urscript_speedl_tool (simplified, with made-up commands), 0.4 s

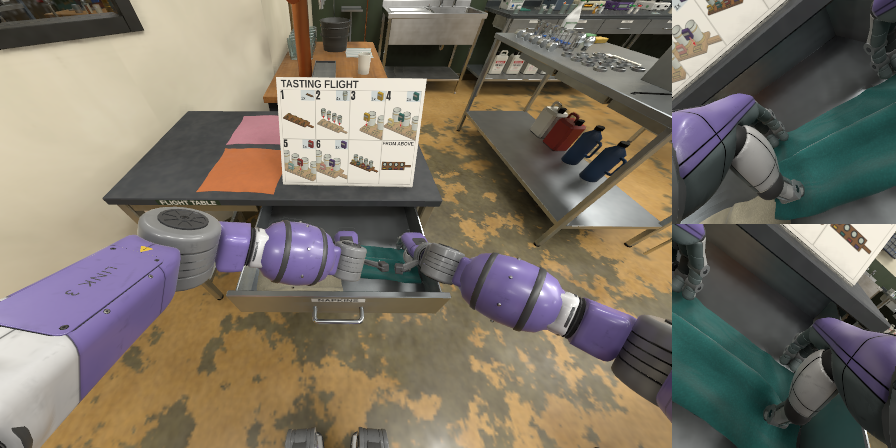R 204 587 362, 0 99 11, 0 -11 99, 57, tips 15 11 124, 21 82 125, 4 83 125, -12 83 122. L 40 587 367, 0 99 11, 0 11 -99, 56, tips 15 -11 124, 21 -82 125, 4 -82 125, -13 -83 121. Base. Head 0 50. Camera 1331, 0 77 64, 100 0 0

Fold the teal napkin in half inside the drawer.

right: speedl(in_tool([0.000, 0.004, -0.002, 0.02, 0.00, 0.00]), a=5)
right: rq_move(109)
right: set_thumb([-0.001, 0.006, 0.001])
right: set_index([0.000, -0.006, 0.000])
right: set_middle([0.000, -0.008, -0.002])
right: set_ring([0.000, -0.007, 0.000])
left: speedl(in_tool([0.000, -0.004, -0.001, -0.01, 0.00, 0.00]), a=5)
left: rq_move(112)
left: set_thumb([0.001, -0.008, 0.000])
left: set_index([-0.001, 0.009, 0.001])
left: set_middle([0.000, 0.006, 0.000])
left: set_ring([-0.001, 0.008, 0.000])
set_base([0.000, 0.000, 0.000])
set_head([0.00, 0.00])
